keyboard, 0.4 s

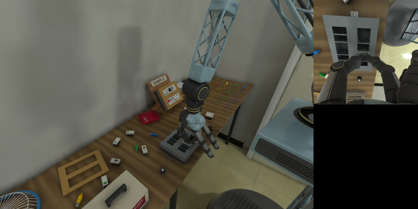R 150 546 543, 0 100 0, 76 0 -65, 0, tips 0 -14 176, 30 124 157, 0 7 178, -30 124 158. Camera 1431, -1 53 85, 100 2 0

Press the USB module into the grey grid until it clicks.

> d1 f15 index 0 -1 1 middle 0 -4 -2 ring 0 -1 0
